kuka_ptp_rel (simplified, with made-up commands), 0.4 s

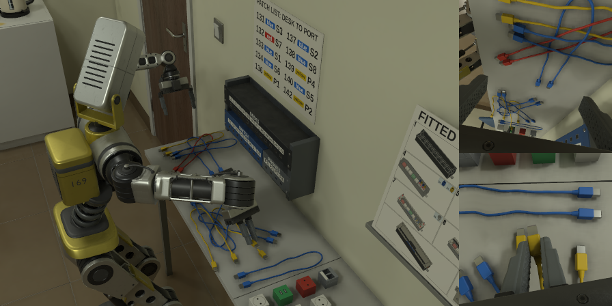R joints 95 40 -125 113 65 -96 -24, 392 -299 67, 9 -63 -77, -98 -20 4, 14. L joints 87 75 -87 82 121 -87 -86, 431 381 187, -1 -53 -85, 100 -2 1, 110. Torso joints 376. Base. Camera -209 -1341 1245, 37 73 -57, 89 -45 0

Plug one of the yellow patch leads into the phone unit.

R: PTP_REL {A1 10.99, A2 0.83, A3 0.97, A4 12.14, A5 -3.27, A6 0.97, A7 -14.26}
R: GRIP(0.0)
L: PTP_REL {A1 0.18, A2 0.00, A3 0.08, A4 0.04, A5 -0.01, A6 -0.20, A7 0.17}
SET_torso({t1 -1.5})
